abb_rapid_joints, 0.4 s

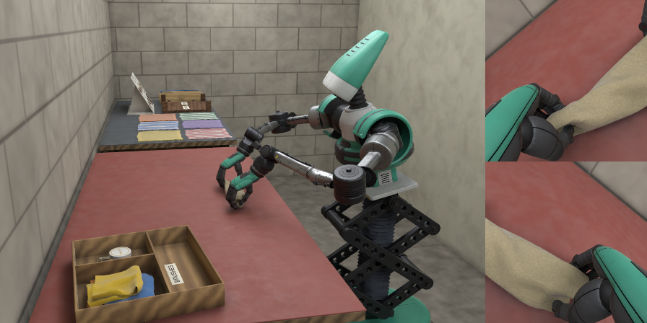R joints 84 49 -78 114 48 -69 64, 558 -98 16, 0 11 -99, 99 10 1, 28, tips 15 26 124, 21 69 126, 4 69 125, -13 70 122, -27 71 109. L joints 79 48 -72 115 45 -72 63, 551 95 15, 0 -10 -99, -99 10 -1, 1, tips 17 -46 118, 20 -61 123, 4 -64 123, -12 -65 122, -28 -67 109. Torso joints 156. Base. Camera 815 1693 641, -16 -95 -28, -99 17 0
T_ROB_R: MoveAbsJ [84.4,49.1,-77.6,113.7,47.5,-68.8,64.1], vmax, fine, tool0;
T_ROB_R: g_MoveTo 27.9;
T_ROB_R: Set_thumb [15.0,26.0,124.3];
T_ROB_R: Set_index [21.1,69.0,125.7];
T_ROB_R: Set_middle [4.2,68.8,125.3];
T_ROB_R: Set_ring [-12.6,70.0,121.6];
T_ROB_R: Set_little [-27.3,71.4,109.1];
T_ROB_L: MoveAbsJ [79.1,48.2,-72.1,115.0,45.2,-71.9,62.7], vmax, fine, tool0;
T_ROB_L: g_MoveTo 1.1;
T_ROB_L: Set_thumb [17.0,-46.2,118.0];
T_ROB_L: Set_index [20.2,-60.7,123.0];
T_ROB_L: Set_middle [4.2,-63.7,123.3];
T_ROB_L: Set_ring [-12.4,-65.0,122.0];
T_ROB_L: Set_little [-27.9,-66.9,109.4];
Set_torso [156.1];
Set_base [0.0,0.0,0.0];

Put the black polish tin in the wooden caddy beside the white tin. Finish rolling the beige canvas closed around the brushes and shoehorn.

T_ROB_R: MoveAbsJ [84.3,49.0,-77.7,113.6,47.4,-68.6,64.1], vmax, fine, tool0;
T_ROB_R: g_MoveTo 34.7;
T_ROB_R: Set_thumb [15.0,20.0,124.3];
T_ROB_R: Set_index [21.1,68.9,125.8];
T_ROB_R: Set_middle [4.1,69.6,125.2];
T_ROB_R: Set_ring [-12.6,70.3,121.6];
T_ROB_R: Set_little [-27.3,71.8,109.1];
T_ROB_L: MoveAbsJ [79.0,48.2,-72.2,114.9,45.1,-71.7,62.7], vmax, fine, tool0;
T_ROB_L: g_MoveTo 9.1;
T_ROB_L: Set_thumb [15.6,-37.6,122.2];
T_ROB_L: Set_index [20.2,-59.7,124.0];
T_ROB_L: Set_middle [4.3,-62.5,123.9];
T_ROB_L: Set_ring [-12.4,-59.2,122.0];
T_ROB_L: Set_little [-27.9,-61.2,109.4];
Set_base [0.0,0.1,0.0];
